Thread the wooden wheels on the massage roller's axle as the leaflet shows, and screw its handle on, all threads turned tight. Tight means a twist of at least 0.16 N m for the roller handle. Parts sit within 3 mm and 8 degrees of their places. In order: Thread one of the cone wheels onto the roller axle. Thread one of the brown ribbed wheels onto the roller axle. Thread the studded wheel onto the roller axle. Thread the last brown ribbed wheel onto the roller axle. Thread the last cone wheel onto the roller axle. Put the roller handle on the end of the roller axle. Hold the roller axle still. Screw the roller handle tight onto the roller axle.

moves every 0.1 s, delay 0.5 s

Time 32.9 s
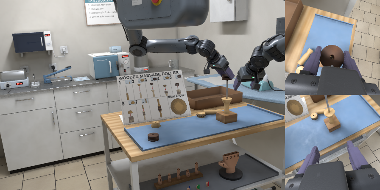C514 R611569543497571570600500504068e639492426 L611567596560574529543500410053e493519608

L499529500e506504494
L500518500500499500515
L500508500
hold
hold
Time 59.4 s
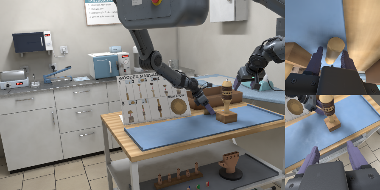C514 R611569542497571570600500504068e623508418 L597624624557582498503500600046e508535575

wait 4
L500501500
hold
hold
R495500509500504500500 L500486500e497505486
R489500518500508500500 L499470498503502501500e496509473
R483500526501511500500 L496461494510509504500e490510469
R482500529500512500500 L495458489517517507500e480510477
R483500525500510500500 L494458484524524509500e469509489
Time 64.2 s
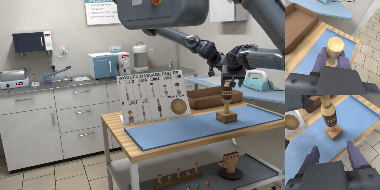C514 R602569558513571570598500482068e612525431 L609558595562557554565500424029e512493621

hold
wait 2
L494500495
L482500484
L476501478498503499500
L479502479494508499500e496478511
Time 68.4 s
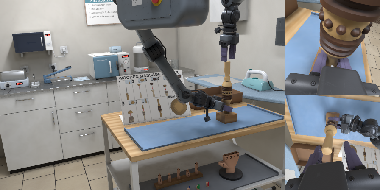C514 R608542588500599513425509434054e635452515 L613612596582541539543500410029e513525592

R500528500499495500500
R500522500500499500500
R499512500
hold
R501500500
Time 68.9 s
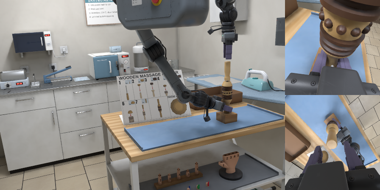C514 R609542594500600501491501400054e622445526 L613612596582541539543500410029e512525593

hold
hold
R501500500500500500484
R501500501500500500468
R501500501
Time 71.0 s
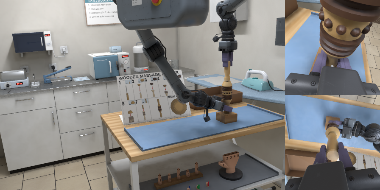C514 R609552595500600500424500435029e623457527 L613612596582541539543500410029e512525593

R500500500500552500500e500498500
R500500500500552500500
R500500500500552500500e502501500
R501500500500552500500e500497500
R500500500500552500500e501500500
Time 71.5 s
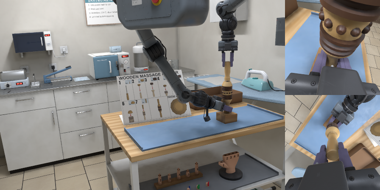C514 R609552595500600500404500529029e622456527 L613612596582541539543500410029e512525593

R500500500500552499500e501500501
R500500500500552500500e501499500
R501500500500552500500e501499500
R500500500500552500500e501499500
R500500500500552499500e500502500
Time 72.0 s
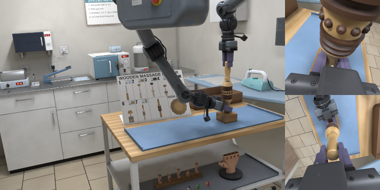C514 R609552594500600500481500598029e622456527 L613611596582541539543500410029e513525593

R500500500500552499500e500500501
R501500500500552500500e501500500
R501500500500552500500e501500500
R500500500500552500500e500498500
R500500500500552500500
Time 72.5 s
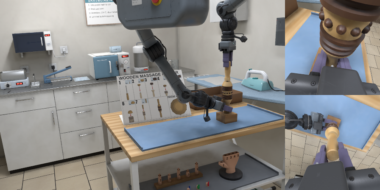C514 R609552595499600500564500576029e623456527 L613612596582541539543500410029e513525593

R500500500500552500500
R500500500500548500510
R500500500500530500509
hold
hold
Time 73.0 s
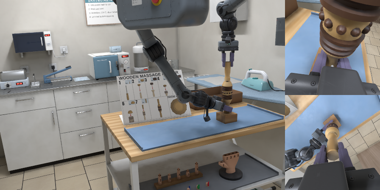C514 R609552595500600500598500478029e623456527 L613612596582541539543500410029e513525593

R500500500500500500500
hold
hold
hold
R500500500500477500500e499492502
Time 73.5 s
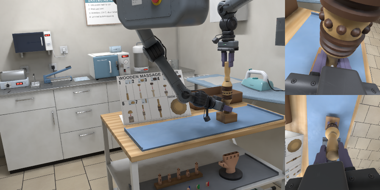C514 R609552595500600500564500423030e623461526 L613612596582541539543500410029e513525592

R500500500500455500500
R500500500500447500500
R499500500500447500500e495483503
R500499500500447500500
R501499500500447500500
R500500500500447500500
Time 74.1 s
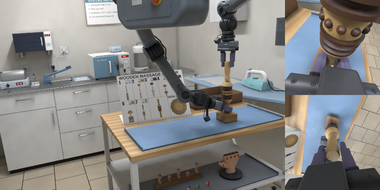C514 R609552595500600500574500432038e623460527 L613612596582541539543500410029e512525592

R500500500500447500500
R500500500500447500500e494483502
R500500500500447500500
R500500500500447500500e497493501
R501500500500447500500e501499499
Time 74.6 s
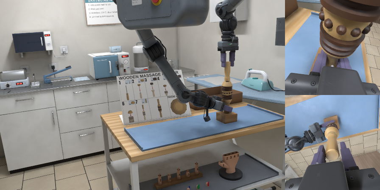C514 R609552595500600500596500527038e621452528 L613612596582541539543500410029e512525592

R501500500500447500500e501500499
R500500500500447500500e500500500
R499500500500447500500e500499500
R500500500500447500500e500500500
R500500500500447500500e500500500
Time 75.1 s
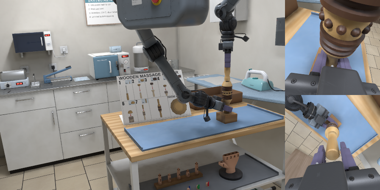C514 R609552595500600500518500598038e618445529 L613612596582541539543500410029e513525592

R500500500500447500500e501499499
R500500500500446500500e501499499
R500500500500446500500e500500500
R500500500500447500500e501499499
R500500500500447500500e500500500
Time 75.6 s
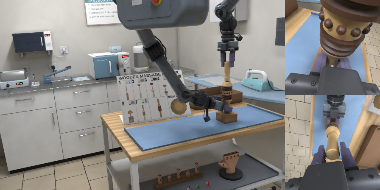C514 R609552595500600500426500567038e618445530 L613612596582541539543500410029e512525592

R501500500500447500500e500500500
R500500500500447500500e500500500
R500500500500447500500e500500500
R500500500500447500500e501502500
R500500500500447500500e500500500
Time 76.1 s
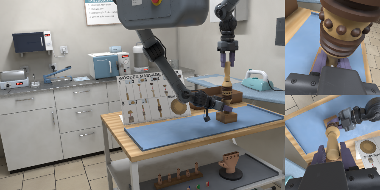C514 R609552595500600500402500482038e618445529 L613612596582541539543500410029e512525593

R500500500500451500500
R500500500500469500500
hold
R500500500
R500499500500500500484
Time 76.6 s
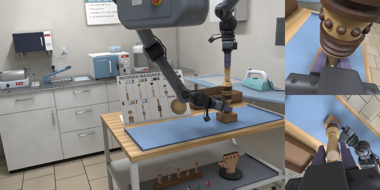C514 R609552595500600500473500404038e618445529 L613612596582541539543500410029e512525592

hold
R500500500
hold
hold
hold
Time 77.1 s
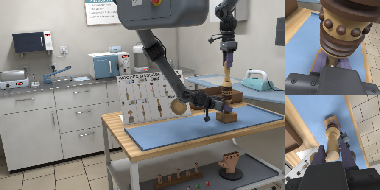C514 R609552595500600500510500400038e617443530 L613612596582541539543500410029e512525593

R500500500500504500500
R500500500500523500500
R500500500500543500490
R500500500500553501500
R500500500500555501500
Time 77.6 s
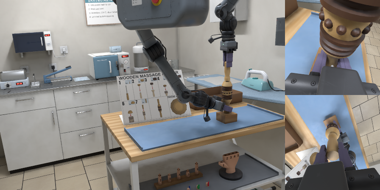C514 R609552594500600500510500401029e617443530 L613612596582541539543500410029e512525593

R500500500500554500500
R500500501500554500500
R500500501500555500500
R500500500500555500500
R500500500501555500500e504507497
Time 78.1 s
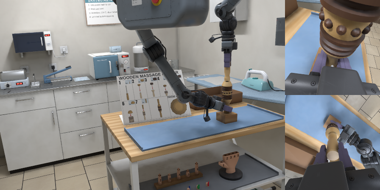C514 R609552594500600500447500415029e619448529 L613612596582541539543500410029e512525593

R500500500501554500500e501499499 Le500500498
R500501501500554500500e500501501
R500500501500555500500e502502501
R500500500500555500500e501499500
R500501500500554500500e501501500
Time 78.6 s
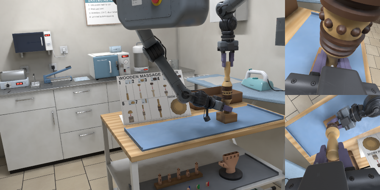C514 R609552595500600499400500493029e622456528 L613611596582541539543499410029e512525593

R500501500500555499500e500501500
R500501500500555499500e501498499 Le501500499
R500500500500555500500e500497500
R501501499500555500500e501499499
R501500500500554499500e501502500
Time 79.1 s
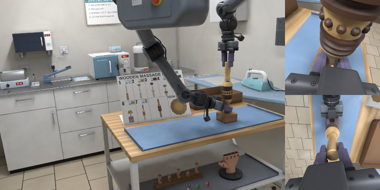C514 R609552595499600500443500582029e622456527 L613612596582541539543500410029e512525593

R500500500500555499500e499500500
R500500500500555499500e500500501
R501500500500555500500e501499500
R501500500500555500500e500500499 L500500500500500500500
R500500500500554500500e502503500
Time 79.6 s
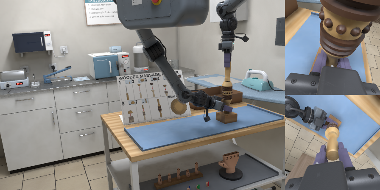C514 R609552595499600500543500590029e622456527 L613612596582541539543500410029e512525592

R500500500500554499500e500500501
R500500500500555500500
R500500500500555500500e502509498
R500500500500551500510
R500500500500531500500
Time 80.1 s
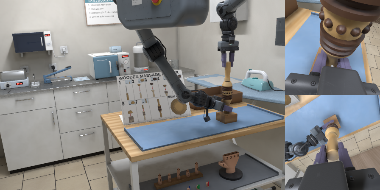C514 R609552595499600500600501508029e622456527 L613612596582541539543500410029e512525592

R500500500500511500500
hold
hold
hold
hold
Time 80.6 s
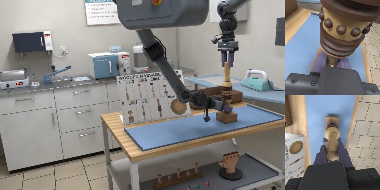C514 R609552595500600500559500419029e623460527 L613612596582541539543500410029e512525592

hold
R500500500500477500500
R500500500500453500500e498488502
R500500500500445500500
R500500499500446500500
R500500499500446500500e497484502
R500500500500445500500
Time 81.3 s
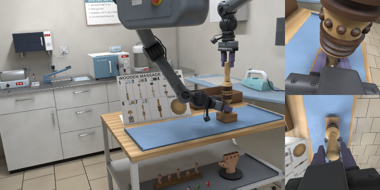C514 R609552595500600500551500414039e623461527 L613612596582541539543500410029e512525592

R500500501500445500500
R500500500500446500500e492484504
R500500500500446500500
R500500500500445500500
R500500499500445500500e499496500
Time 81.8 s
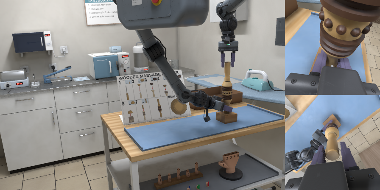C514 R609552594500600500600500494039e622454528 L613612596582541539543500410029e512525592

R500499500500446500500e503501498
R500500500500446500500e500500500
R500500500500445500500e500500500
R500500500500445500500e500500500
R500500500500446500500e500499500
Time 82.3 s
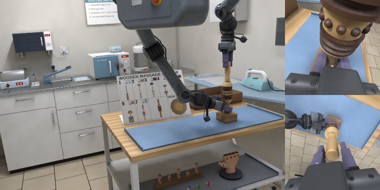C514 R609552595500600500555500583039e618446530 L613612596582541539543500410029e512525592

R500500500500446500500e500499500
R500500500500445500500e500500500
R500500500500445500500e500500500
R500500500500445500500e500500500
R500500500500445500500e500500500
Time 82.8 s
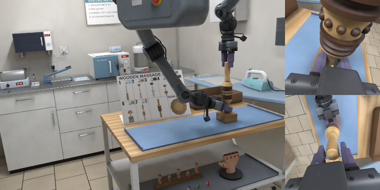C514 R609552594500600500456500590039e618446529 L613612596582541539543500410029e512525593

R500500500500445501500e502502499
R500500501500445501500e500500500
R501500500500446500500e499497500
R500500500500446500500e501499499
R500500500500445500500e502502499
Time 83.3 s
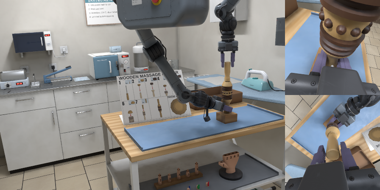C514 R609552594500600500400500507039e618445529 L613612596582541539543500410029e512525592

R500500500500445500500
R500500500500449500500
R500500500500469500500
R500500500500489500500
hold
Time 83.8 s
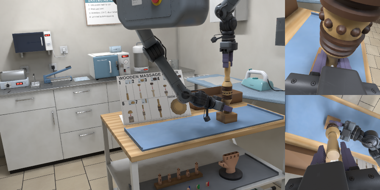C514 R609552594500600500444500417039e618445529 L613612596582541539543500410029e512525592

R500499500500500500483
hold
R500500500
hold
hold
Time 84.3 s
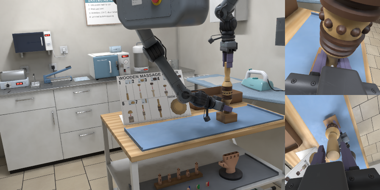C514 R609552595500600500510500401039e616442530 L613612596582541539543500410029e512525592

hold
R500500500500504500500
R500500500500524500490
R500501500500544500500
R500501500500553500500
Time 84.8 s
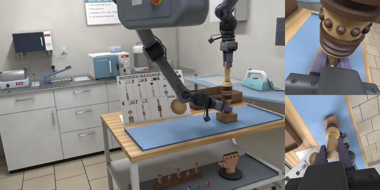C514 R609552595500600500511500401029e616442530 L613612596582541539543500410029e512525592

R500501500500554500500
R500501500500554500500
R500501500500555500500
R500501500500555500500
R500501500500555500500
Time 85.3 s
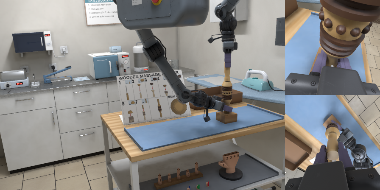C514 R609552595500600500466500406029e618445530 L613612596582541539543500410029e512525592

R500501500500555500500e504509499
R500501500500554500500e501503499
R500501500500554500500e501503499
R500501500500555499500e500502500
R500501500500555499500e500500501
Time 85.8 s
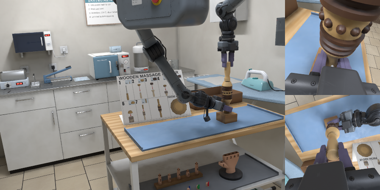C514 R609552595500600499402500482029e622454528 L613611596582541539543500410029e512525592

R500501500500555500500e501500500
R500501500500554500500e500498500
R500501500500554499500e500501501
R500501500500554499500e499502499
R501501500500555500500e499498499
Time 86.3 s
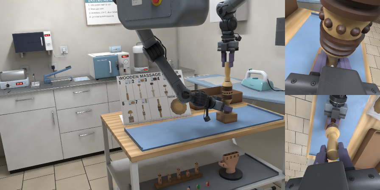C514 R609552594500600500435500576029e622457527 L613611596582541539543500410029e512525593

R501501500500555500500
R500501500500555499500e500503500
R500501500500555499500e499498501
R500501500500555500500e500499500
R500501500500555500500e500500500
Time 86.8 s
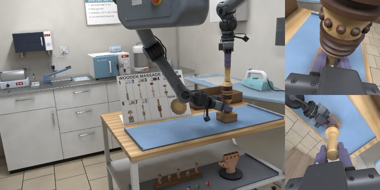C514 R609552595500600500522500597029e623457527 L613612596582541539543500410029e512525592

R500501500500554500500e500498501
R500501500500554500500
R500501500500555500500
R500501500500555500500e502512498
R500501500500551500510
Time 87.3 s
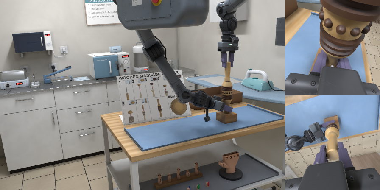C514 R609552595500600500596500529029e623457527 L613612596582541539543500410029e512525593

R500501500500531500500
R500500499500511500500
hold
hold
R500500501
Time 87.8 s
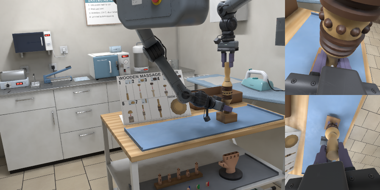C514 R609552595500600500573500432029e623460527 L613612596582541539543500410029e512525592

hold
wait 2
R499500500500477500500
R499500500500454500500
R500500500500446500500e498484503
R501500500500445500500
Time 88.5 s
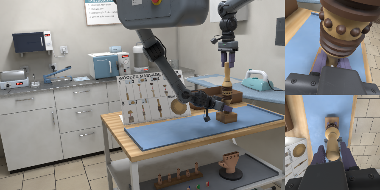C514 R609553595500600500551500414039e623462526 L613612596582541539543500410029e513525592

R500500500500445500500
R500500500500446500500
R500499500500446500500e495483503
R500500500500446500500
R500500500500445500500
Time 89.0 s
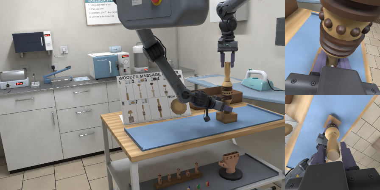C514 R609553595500600500593500464039e623458527 L613612596582541539543500410029e512525592

R500500499500445500500
R500499500500446500500
R500500500500446500500e497495501
R500500500500446500500e499498500
R500500500500446500500e500500500
